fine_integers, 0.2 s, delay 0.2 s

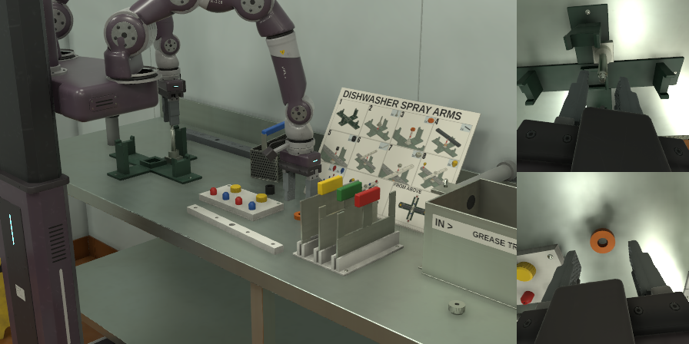R 316 -488 831, 0 0 -100, 0 -100 0, 62. L 364 87 920, 0 0 -100, -26 -97 0, 36. Base. Camera -940 -1704 1494, 64 70 -32, 73 -68 -2
31615,-48771,83062,31412,2,15,6200,36446,8741,91985,-31139,4138,8,3551,0,0,0

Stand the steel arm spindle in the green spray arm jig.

31602,-48774,83058,31413,1,8,6200,36500,8824,87603,-31110,4278,6,3550,-3,-7,-2
